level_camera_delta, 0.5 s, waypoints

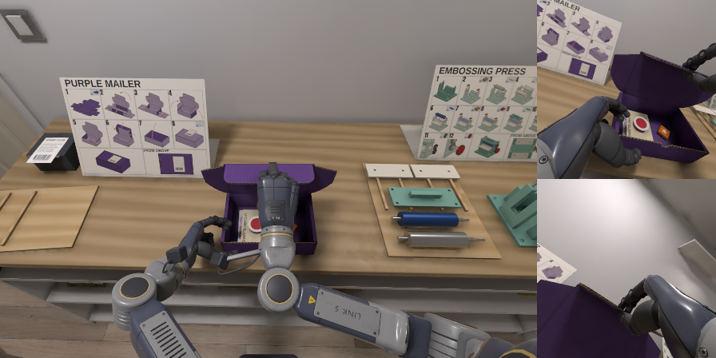R 0 438 377, 0 42 91, 1 -91 42, 0, tips 14 38 123, 23 51 126, 6 52 124, -10 42 56, -22 42 51. L -93 573 297, 77 57 28, 33 2 -94, 61, tips 15 -9 124, 23 -85 125, 6 -85 126, -10 -40 66, -22 -39 59. Base. Head 0 50. Camera 658, 0 76 64, 100 0 0

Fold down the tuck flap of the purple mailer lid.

R500510496493500500504t500496499i500507501m500504500r500499501l501499501 L499504501498500500484t500492500i500510500m500510500r500500500l500500500 B500500500
